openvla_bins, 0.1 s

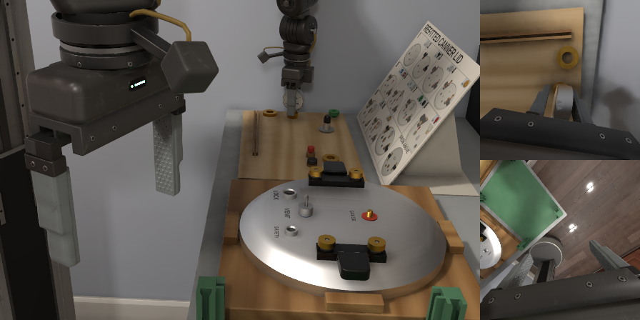R -93 39 454, -2 90 43, -50 36 -78, 110. L 139 -136 1526, -2 90 43, 31 -40 86, 39. Base. Camera 567, 2 -90 -43

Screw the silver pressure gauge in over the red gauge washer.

128 128 128 128 128 128 255 128 130 129 128 128 128 89 128 128 128
